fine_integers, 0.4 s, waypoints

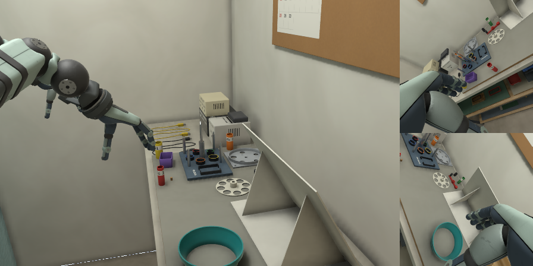R 540 -143 323, 0 0 -100, 100 0 0, 81, tips 13 -10 103, 18 89 104, 3 90 105, -11 90 102. L 499 251 329, 0 0 -100, -100 0 0, 81, tips 13 10 103, 18 -89 104, 3 -89 105, -11 -90 102. Base. Camera 295 -834 620, 50 79 -35, 84 -55 -5
53993,-14296,32348,22203,22213,18,8060,1251,-1033,10330,1776,8897,10428,329,8961,10529,-1056,8988,10219,49911,25062,32891,-22207,22208,-18,8060,1261,1029,10332,1774,-8898,10428,337,-8947,10526,-1056,-9014,10208,0,0,0

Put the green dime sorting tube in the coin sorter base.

54382,-14197,32160,22218,22221,-16,8060,1251,-1032,10330,1776,8896,10428,329,8961,10529,-1056,8987,10219,50304,25167,32683,-22223,22220,11,8060,1260,1029,10332,1774,-8898,10427,337,-8947,10526,-1056,-9014,10208,6554,2450,-691
